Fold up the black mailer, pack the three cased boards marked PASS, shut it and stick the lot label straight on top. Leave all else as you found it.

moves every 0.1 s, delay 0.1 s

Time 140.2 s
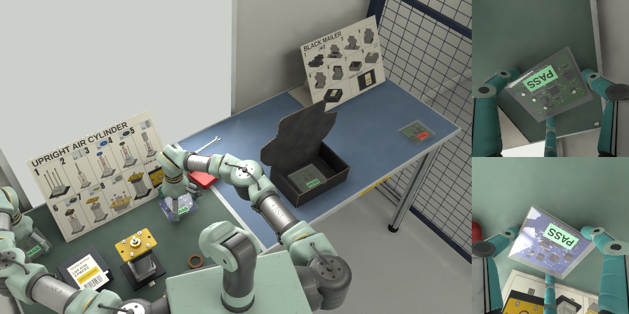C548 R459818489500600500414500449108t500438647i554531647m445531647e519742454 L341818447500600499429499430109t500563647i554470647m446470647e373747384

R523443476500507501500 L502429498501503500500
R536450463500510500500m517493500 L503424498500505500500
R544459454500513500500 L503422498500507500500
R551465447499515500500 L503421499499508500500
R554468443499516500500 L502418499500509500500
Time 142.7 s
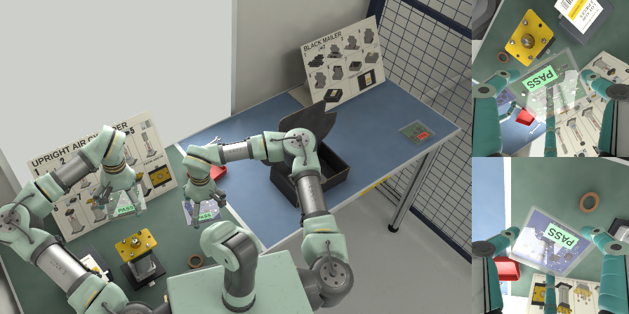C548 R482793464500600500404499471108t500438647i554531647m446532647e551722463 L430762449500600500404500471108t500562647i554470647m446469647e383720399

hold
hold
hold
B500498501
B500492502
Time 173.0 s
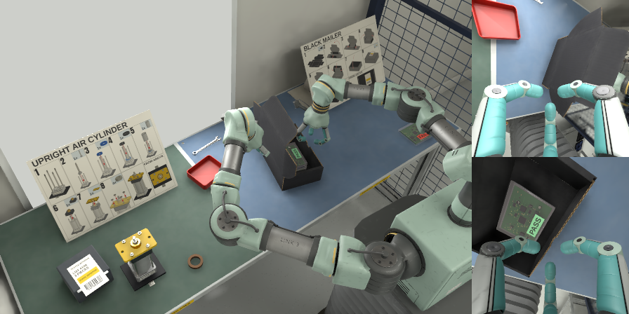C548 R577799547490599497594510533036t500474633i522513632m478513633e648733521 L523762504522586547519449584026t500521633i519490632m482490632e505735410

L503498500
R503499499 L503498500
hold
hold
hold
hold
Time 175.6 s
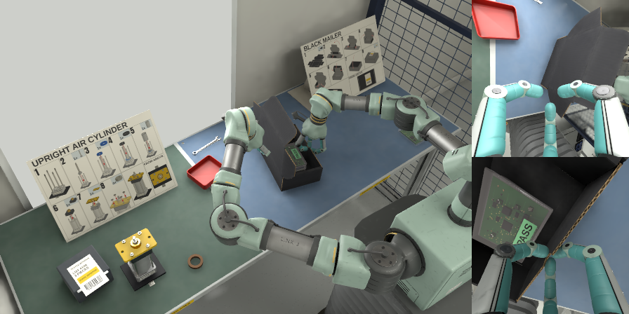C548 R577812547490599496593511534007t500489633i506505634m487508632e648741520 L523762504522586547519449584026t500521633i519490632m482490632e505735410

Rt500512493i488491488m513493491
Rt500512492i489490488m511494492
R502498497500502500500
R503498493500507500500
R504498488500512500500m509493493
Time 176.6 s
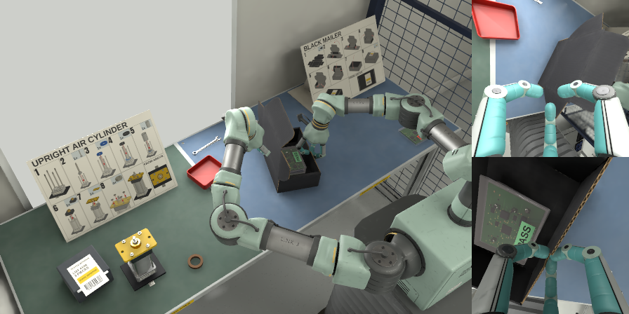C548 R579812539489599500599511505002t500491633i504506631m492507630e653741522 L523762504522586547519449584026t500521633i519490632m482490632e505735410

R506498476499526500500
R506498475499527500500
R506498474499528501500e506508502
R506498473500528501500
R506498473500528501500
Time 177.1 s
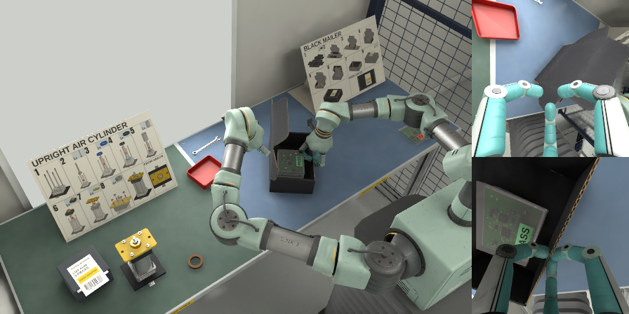C548 R580812530490599503596511473002t500491633i504506631m492507630e656742523 L523762504522586547519449584026t500521633i519490632m482490632e505735410

R506498473500527500500
R506498473500526500500
R506498472500524500500
R506498472500522500500
R506498473500521501500
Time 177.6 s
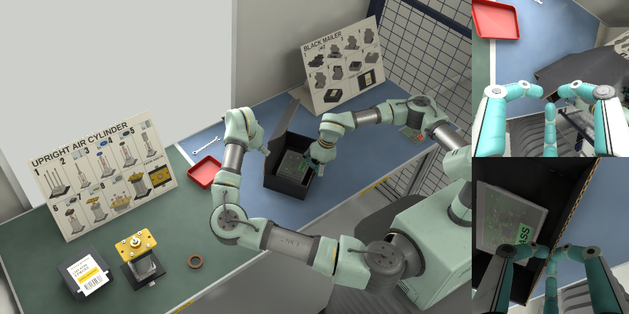C548 R582812520491599506581511443002t500491633i504506631m492507630e657744524 L523762504522586547519449584026t500521633i519490632m482490632e505735411

R505498474500519501500
R505498475500518501500
R505498476500516500500
R505499477500515500500
R505499478500513500500
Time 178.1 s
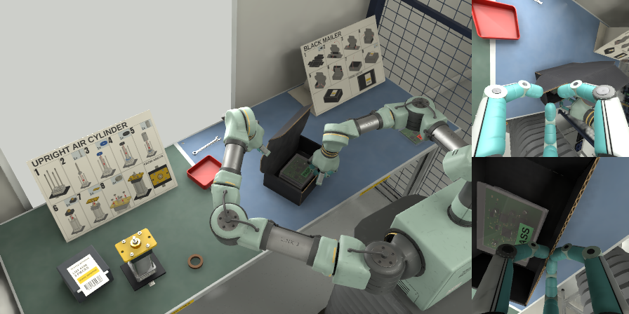C548 R584812511493599508566511425002t500491633i504506631m492507630e656745523 L523762504522586547519449584026t500521633i519490632m482490632e505735411

R505498480500511500500
R505498481500509500500
R504498483500508500500i490491490m508491492
R504498487500506500500
hold
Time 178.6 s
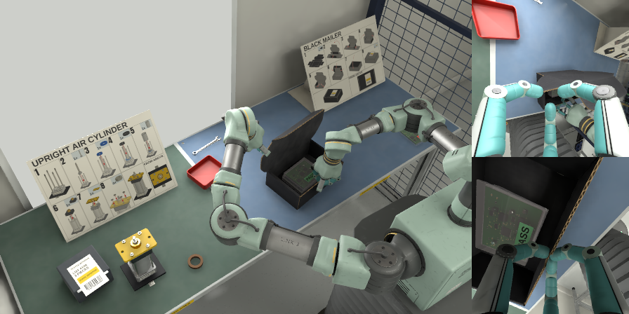C548 R585812504494599509556511418002t500491633i504506631m492507630e654746522 L523762504522586547519449584026t500521633i519490632m482490632e505735411

R502498496
hold
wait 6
R498498498500502501500
R496498496500503501500
R493498494500505501500
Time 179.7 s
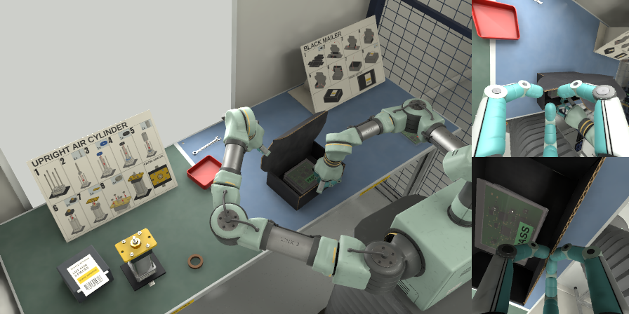C548 R584812503494599509554510416002t500491633i504506631m492507630e654746522 L523762504522586547519449584026t500521633i519490632m482490632e505735411

R492498493500505500500
hold
R497498496t500509494i492494494m506493494
Rt500503498i497498498m502497498
Rt500499500i501500500m499500500
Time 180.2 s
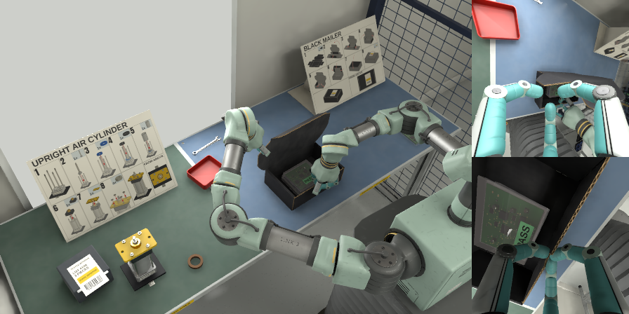C548 R582812501495600509550510414002t500490633i504506631m492507630e651747521 L523762504522586547519449584026t500521633i519490632m482490632e505735411

Rt500498500i502501500m498501500
Rt500497500i503502500m497502500
Rt500496499i504502499m496502500
Rt500488499i513506500m489506501
Rt500490500i512505501m491504502
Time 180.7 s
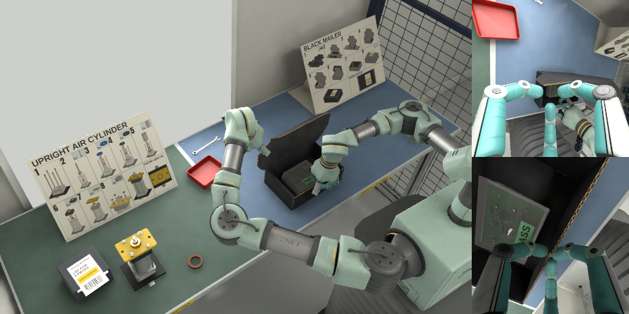C548 R582812501495599509550510414020t500481632i512510631m484511631e651747521 L523762504522586547519449584026t500521633i519490632m482490632e505735411

Rt500493500i510503502m494502502
Ri505501501
hold
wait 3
R501497499
R502487497500498500500
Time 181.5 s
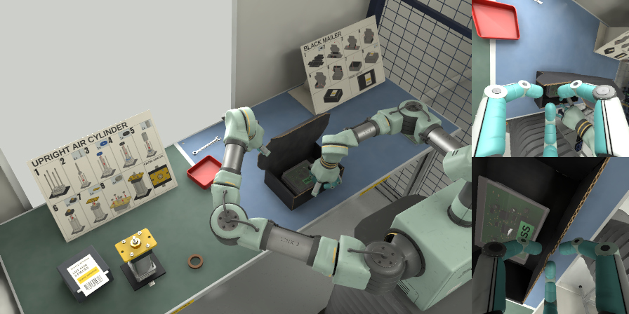C548 R582812501495599509550510414030t500477633i520512632m480512632e651747521 L523762504522586547519449584026t500521633i519490632m482490632e505735411

R502475495500496500500
R502465495500495501500
R505460498500495501500t500501500
R524462508501490504500t500504498i497498498m504498498
R545466519501482507500t500502500i499499500m501499500
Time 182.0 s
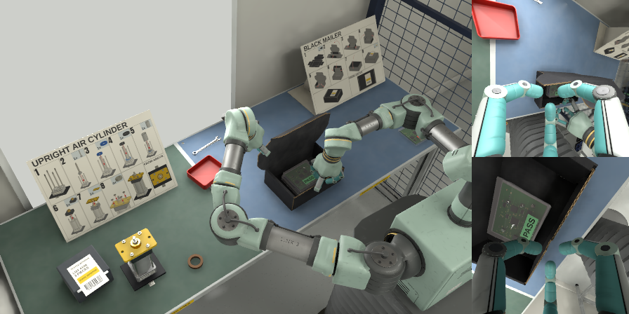C548 R583801500493599509555511417028t500478632i519511632m481511632e652739522 L523762504522586547519449584026t500521633i519490632m482490632e505735411

R563469528501475510500t500504499i496497498m504497498
R568469533501471512500t500506497i492495495m508495495
R558463539503470513500t500499501i500500501m499500501
R543457545505470513500
R527450552506471513500 L500499499
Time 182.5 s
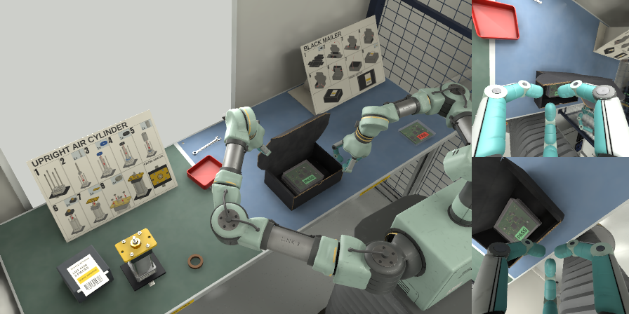C548 R606786515473596506580525445023t500480632i516510632m483509632e687733528 L524761504522586547519449584026t500521633i519490632m482490632e505735411

R517447556507471513500 L502501502
R509446559507471514500 L516508520500499499500
R501450559508471514500 L530515536499498498500
R485461558508475512500 L531514536
R468475556508479510500 L521509524
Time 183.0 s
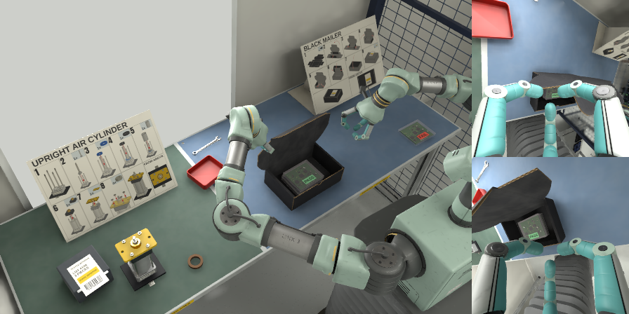C548 R607769535457590502588542477025t500479633i518510632m482510633e701728526 L530765512522586546517450585026t500521633i519490632m482490632e508737419

R451487553507483509500i501500500
R443493547507485508500
R455497533506489506500 L500499498
R473499519504494504500
hold
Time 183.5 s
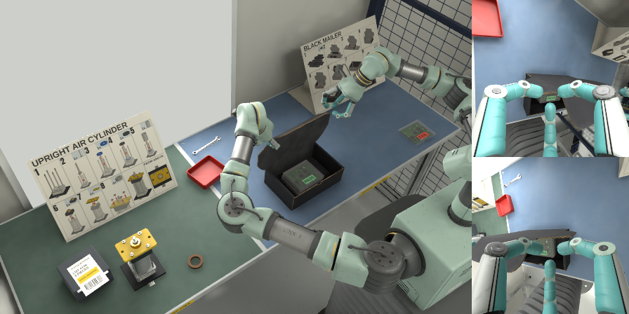C548 R590766553449586499586551497026t500479633i518510633m482510633e685728528 L531766515522586546516450585026t500521633i519490632m482490632e509737421

hold
hold
hold
hold
hold
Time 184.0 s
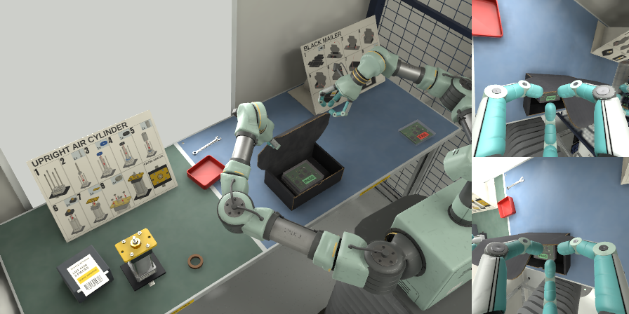C548 R589766553448585500585552497026t500479633i518510633m482510633e684728528 L532766515522586546516450585026t500521633i519490632m482490632e509737421

L500499499
R500499498 L499499498
hold
hold
hold
hold
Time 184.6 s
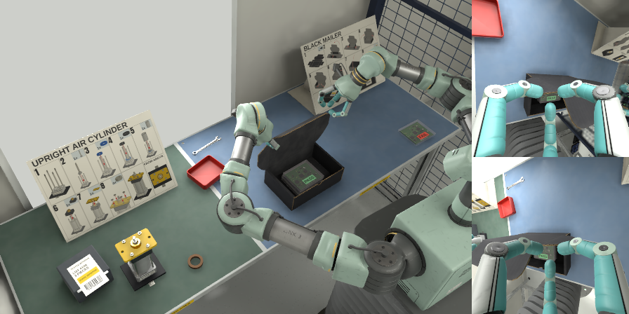C548 R589766553448585500585552497026t500479633i518510633m482510633e684728528 L531766515522586546516450585026t500521633i519490632m482490632e509737420

R496503500501496500500 L502503496501498501500
R493509501501494500500 L503509493501496501500
R492520501501494500500 L503519493501496501500
R495528500501496500500 L502528495
R498534499 L502533497
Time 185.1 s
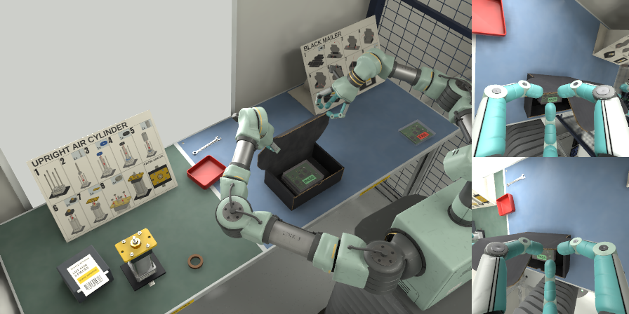C548 R586771554448585498585552503026t500479633i518510633m482510633e682731528 L532771513520585548514449585026t500521633i519490632m482490632e508740418

R501535499 L501535498
R502526499 L501525499
R502515499 L501514499
L501505499
hold
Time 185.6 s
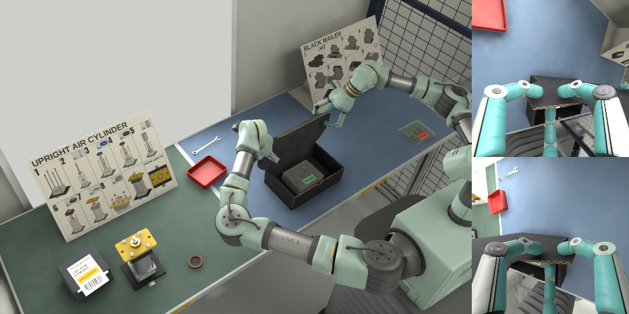C548 R587781554448585498585552503026t500479633i518510633m482510633e682737528 L532780513520585548513449585026t500521633i519490632m482490632e508746417

hold
hold
R501499501492513500500 L500499500497486493500
R501499502484527499500 L499499500494472485500
R502499502475541499500 L498499499491459477500
R504499501470548499500 L498500497490453473500
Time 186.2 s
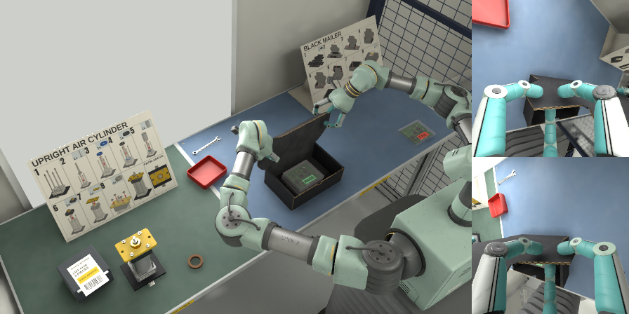C548 R587781554448585498584550479026t500479633i518510633m482510633e682737528 L531781513519585548489453588026t500521633i519490632m482490632e508747417

R507500496468549500500 L502500494491454471500
R509500492468548501500 L507500491492458472500
R509501486468545502500 L511501490493462472500
R508501482468543503500i499502500 L514501491494464473500i499499500m500501500
R505502479468541503500 L516501493494465473500e504525496
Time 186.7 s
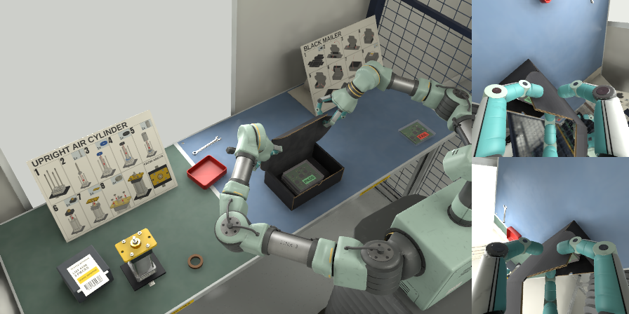C548 R589781552446584495555531422027t500479633i519508632m481511633e687741528 L533781511523583550435475571027t500521633i519491632m482488632e508754414

R501501478468539503500 L518501495494467473500e506526499
R497501479468538502500i498503501m501499500 L519501498493468472500m500502500
R494501480468537502500i498503501 L519502500493468472500
R492502481467537501500 L518502502492468472500i498497500
R491502483468535501500i498503500 L517502503492469473500i497497501
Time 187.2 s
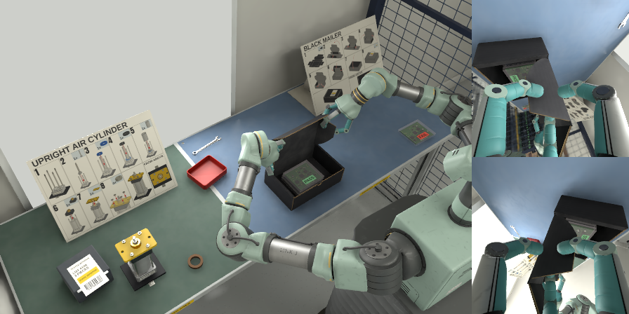C548 R588782544439578490502489401026t500479633i519509633m482510633e690748527 L540782510529578555406513532027t500521633i519491632m481489633e510763414

R493501487477526501500i498504500 L513501502495477480500
R497501490488515503500m500500499 L509501500499487489500i498496501m501502500
R503503490502505508500 L508503494508496499500
R508506486512499514500i500504501 L510506488517501507500i500495501
R512510482520496520500 L513510482526504513500
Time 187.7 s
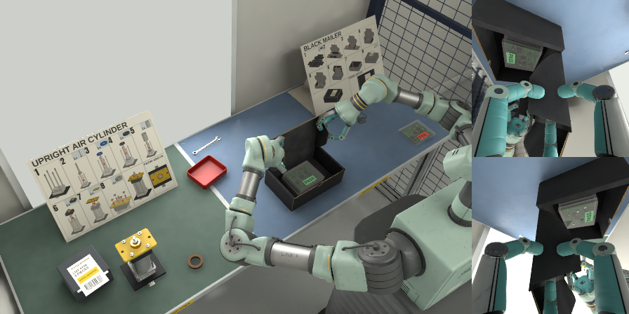C548 R587783540432573492482474405026t500479633i516511632m481511633e694754526 L544783510530572562405526515026t500521633i516490632m481489634e512770411

R514514478526493524500 L516514479532507517500m502501499
R515517477529493526500 L517517478534508520500i501496502m502502498
R514520478531492526500i502502502m502499499 L516520479535508521500i502497503m503502498
R513521480531493525500 L514521481534507521500
R511521482530493523500 L513522484532507521500i503497503
